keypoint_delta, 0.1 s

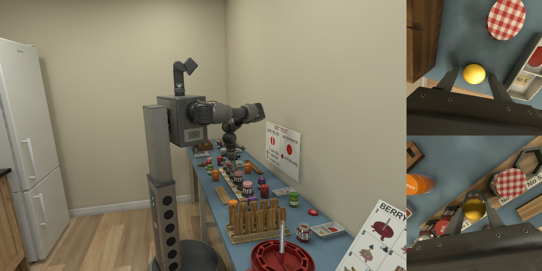R 184 595 1562, 13 99 -4, -23 -1 -97, 48. L -112 676 2209, 0 100 0, 29 0 -96, 68. Base. Camera 692, -1 22 97, 100 5 0

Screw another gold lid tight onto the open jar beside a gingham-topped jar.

R503503506515499466474500513 L501500500 B500500500
